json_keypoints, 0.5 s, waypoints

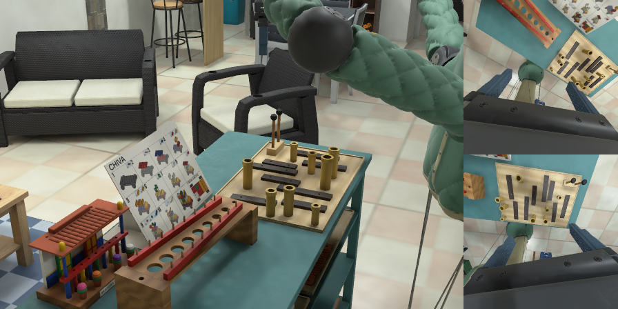R 518 -559 579, 0 0 -100, 0 -100 0, 110. L 640 -67 633, 0 1 -100, 0 -100 -1, 110. Base. Camera 621 1471 1003, 6 -91 -41, -100 -7 0
{"right": {"points": [518.0, -559.2, 699.1, 517.6, -493.8, 579.4, 517.5, -623.8, 578.9]}, "left": {"points": [640.6, -67.5, 753.0, 640.2, -131.8, 632.6, 640.2, -1.9, 633.4]}, "base": [0.0, 0.0, 0.000]}

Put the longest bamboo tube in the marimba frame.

{"right": {"points": [517.0, -554.1, 702.2, 516.7, -489.2, 582.2, 516.6, -619.2, 582.2]}, "left": {"points": [639.1, -62.1, 754.2, 638.9, -127.0, 634.2, 638.9, 3.0, 634.3]}, "base": [-20.2, 128.1, -0.004]}
